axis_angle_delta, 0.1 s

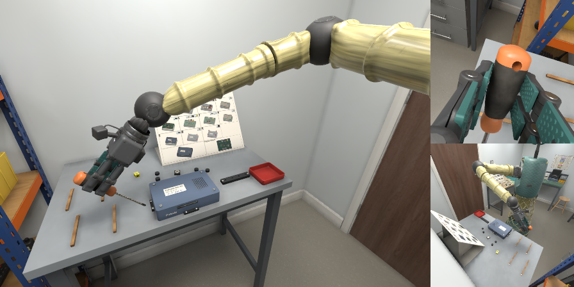R 811 -15 164, 30 62 -73, 91 -42 1, 32. Base. Camera 329 110 472, 57 -70 -44, -77 -63 1

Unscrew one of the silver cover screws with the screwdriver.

position: -0.4 -0.9 -2.7; rotation: -0.17 0.85 0.49 0.2; gripper: 2.6
base: 0.0 0.0 0.0
